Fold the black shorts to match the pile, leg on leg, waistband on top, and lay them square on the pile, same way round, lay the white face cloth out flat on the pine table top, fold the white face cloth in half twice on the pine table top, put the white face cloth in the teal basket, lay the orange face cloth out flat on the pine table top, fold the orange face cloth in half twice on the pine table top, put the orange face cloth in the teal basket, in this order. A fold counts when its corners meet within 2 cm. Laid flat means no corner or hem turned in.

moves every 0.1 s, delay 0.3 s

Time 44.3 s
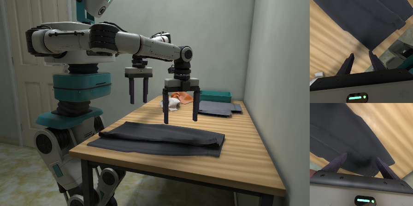C512 R528564453501600500597499525115e462487416 L483556504500600499412499452059e514475570

R483505509500510500500e496496493 L522500518500515500500
R483505508500510500505e496499493 L522500517501515499503
R484506507501510501500e496499495 L522500516501516499500
R486507507501510501500e497502495 L521500515500516500504
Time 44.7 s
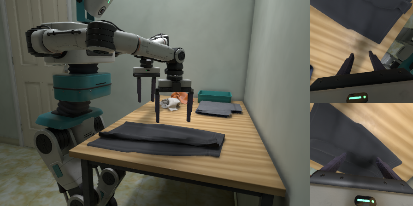C512 R520565457501600500600499509119e461486413 L492556513500600499404499473059e512477583

R488506507500510500500e498502497 L520499513500515500500
R490507505500510500504 L519500510500515499500
R493510503500509501500 L517501508500516500500
R497509502500508500500 L517499507500516500500
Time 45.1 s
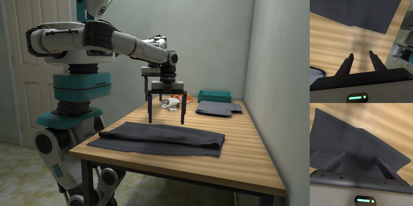C512 R514568460500600500600500494124e459486411 L501556519499600500400499497063e509478593

R498514501 L514501506501515499500
R499517500 L512502504501515499500
R500518500 L510503502500514500500
R500517500 L509502501500512500500
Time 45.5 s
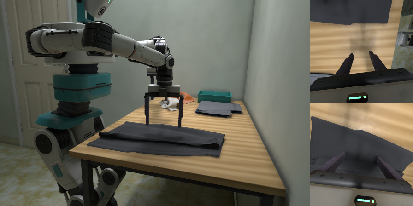C512 R511572462500600500598500481128e459487410 L509556523499600500402500520063e507479597

R500513500500500500500 L506502501500508499500
R501509500 L503501500500505499500
R500505500 L502501500500503500500
hold
